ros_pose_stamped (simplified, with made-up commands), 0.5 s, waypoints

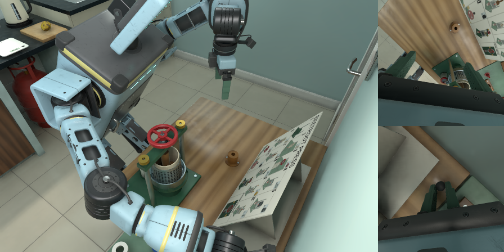R 710 -369 783, 28 27 -92, 70 -72 0, 19. L 468 21 1082, -1 0 -100, 52 -85 0, 102. Base. Camera 684 -655 1578, -32 64 -69, 90 43 -3
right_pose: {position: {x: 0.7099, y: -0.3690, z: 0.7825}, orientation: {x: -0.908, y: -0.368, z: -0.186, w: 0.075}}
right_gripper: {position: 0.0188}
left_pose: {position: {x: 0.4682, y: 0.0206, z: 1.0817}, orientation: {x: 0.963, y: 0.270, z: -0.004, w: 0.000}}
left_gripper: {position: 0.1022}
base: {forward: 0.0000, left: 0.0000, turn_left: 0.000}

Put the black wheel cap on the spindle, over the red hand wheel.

right_pose: {position: {x: 0.6449, y: -0.3528, z: 0.9078}, orientation: {x: -0.819, y: -0.536, z: -0.169, w: 0.110}}
right_gripper: {position: 0.0000}
left_pose: {position: {x: 0.4679, y: 0.0207, z: 1.0818}, orientation: {x: 0.963, y: 0.270, z: -0.004, w: 0.000}}
base: {forward: -0.0002, left: -0.0002, turn_left: 0.000}
